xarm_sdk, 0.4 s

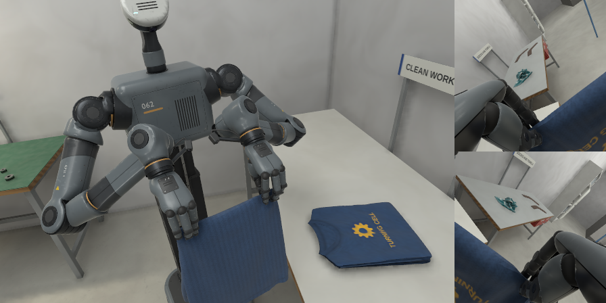R 482 -100 1206, 14 1 -99, 99 1 14, 2, tips 17 34 124, 24 53 126, 6 53 125, -13 48 121. L 486 103 1205, 14 -1 -99, -99 1 -14, 4, tips 17 -33 124, 24 -53 126, 6 -54 125, -13 -49 122. Base. Camera 931 -185 1655, -79 35 -51, 46 88 -11
right.set_servo_cartesian([482.4, -99.8, 1205.7, 171.9, -0.6, 90.8])
right.set_gripper_position(21)
right.move_thumb(16.7, 34.3, 123.8)
right.move_index(24.0, 53.5, 125.8)
right.move_middle(5.6, 52.7, 124.6)
right.move_ring(-12.6, 47.8, 121.3)
left.set_servo_cartesian([486.1, 103.0, 1205.3, -171.7, -0.4, -90.7])
left.set_gripper_position(39)
left.move_thumb(17.0, -32.6, 124.2)
left.move_index(24.0, -52.9, 125.7)
left.move_middle(5.6, -54.0, 125.3)
left.move_ring(-12.7, -48.8, 121.6)
base.move(0.0, 0.0, 0.0)

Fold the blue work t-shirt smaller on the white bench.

right.set_servo_cartesian([481.2, -99.7, 1206.5, 171.8, -0.6, 90.7])
right.set_gripper_position(0)
right.move_thumb(19.4, 55.0, 116.4)
right.move_index(23.0, 40.2, 119.7)
right.move_middle(5.6, 46.5, 121.6)
right.move_ring(-12.1, 47.1, 121.0)
left.set_servo_cartesian([485.1, 103.1, 1206.0, -171.6, -0.4, -90.7])
left.set_gripper_position(0)
left.move_thumb(19.4, -54.6, 116.4)
left.move_index(23.0, -40.3, 120.3)
left.move_middle(5.6, -46.7, 121.7)
left.move_ring(-12.2, -48.1, 120.4)
base.move(-123.7, 0.0, 0.0)
